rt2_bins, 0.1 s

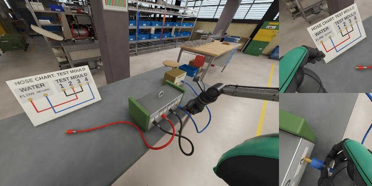R 402 -429 879, 19 64 -75, 24 -77 -59, 1, tips 18 34 106, 19 56 108, 7 45 63, -10 43 56, -22 42 50. L 386 362 1116, 4 -38 -92, -100 -9 0, 96, tips 15 12 123, 21 -106 124, 4 -106 126, -13 -106 122, -28 -105 102. Base. Camera 137 -31 1313, 73 -29 -62, -34 -94 4

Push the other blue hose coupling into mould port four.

0 129 128 129 127 130 131 255 128 128 128 128 128 128 128 128 128 128 128 128 128 128 128 128 128 128 128 128 128 0 128 128 128 128 128 128 128 128 128 128 128 128 128 128 128 128 128 128
